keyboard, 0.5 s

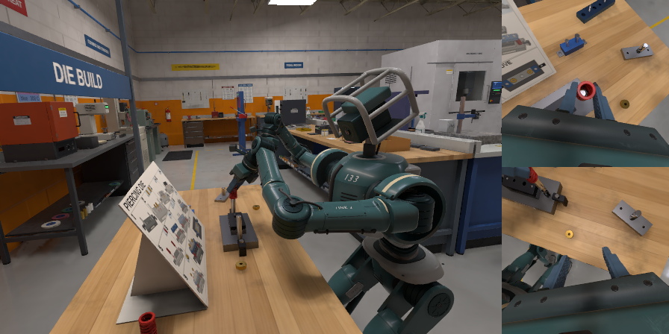R 31 269 1196, -31 91 -26, -65 -1 76, 62. L -76 304 969, -53 76 37, 58 1 81, 29. Base. Camera 445, -1 23 97, 100 4 0

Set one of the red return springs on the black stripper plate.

L> d1 f57 x29
